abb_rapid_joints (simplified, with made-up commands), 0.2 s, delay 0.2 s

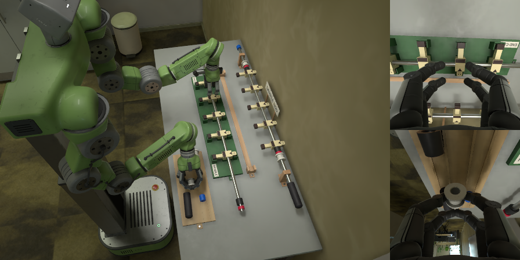R joints -26 -33 51 85 87 152 132, 352 -192 72, 0 -50 -87, 100 0 0, 19, tips 19 -17 145, 18 19 146, -18 4 141, -18 -5 141. L joints 10 1 51 61 118 150 19, 524 274 135, -1 0 -100, -1 100 0, 38, tips 19 27 146, 18 -27 147, -18 -27 147, -18 27 147. Torso joints 808. Base. Camera 297 -705 1231, 8 56 -82, 99 -16 -1
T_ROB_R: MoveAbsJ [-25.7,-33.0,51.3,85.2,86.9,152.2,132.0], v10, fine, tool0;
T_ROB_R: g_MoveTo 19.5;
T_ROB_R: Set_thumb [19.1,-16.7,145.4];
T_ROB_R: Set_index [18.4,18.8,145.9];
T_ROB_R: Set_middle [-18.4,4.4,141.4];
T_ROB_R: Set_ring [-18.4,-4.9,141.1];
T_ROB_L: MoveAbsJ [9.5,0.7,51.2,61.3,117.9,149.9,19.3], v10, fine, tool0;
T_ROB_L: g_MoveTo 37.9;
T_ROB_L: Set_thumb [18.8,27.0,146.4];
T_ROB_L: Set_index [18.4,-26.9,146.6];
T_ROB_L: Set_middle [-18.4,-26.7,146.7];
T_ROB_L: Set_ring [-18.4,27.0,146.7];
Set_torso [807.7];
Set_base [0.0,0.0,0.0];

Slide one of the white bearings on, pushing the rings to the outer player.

T_ROB_R: MoveAbsJ [-7.9,-18.8,46.7,79.1,95.1,139.2,124.6], v400, fine, tool0;
T_ROB_R: g_MoveTo 5.0;
T_ROB_R: Set_thumb [18.8,16.7,126.8];
T_ROB_R: Set_index [18.4,-28.5,115.2];
T_ROB_R: Set_middle [-18.4,-27.2,118.8];
T_ROB_R: Set_ring [-18.4,26.3,118.6];
T_ROB_L: MoveAbsJ [9.5,0.6,51.4,61.3,117.8,150.0,19.3], v10, fine, tool0;
T_ROB_L: g_MoveTo 37.6;
T_ROB_L: Set_thumb [18.3,26.3,146.8];
T_ROB_L: Set_index [18.4,-26.8,146.7];
T_ROB_L: Set_middle [-18.4,-27.0,146.8];
T_ROB_L: Set_ring [-18.4,26.5,146.4];
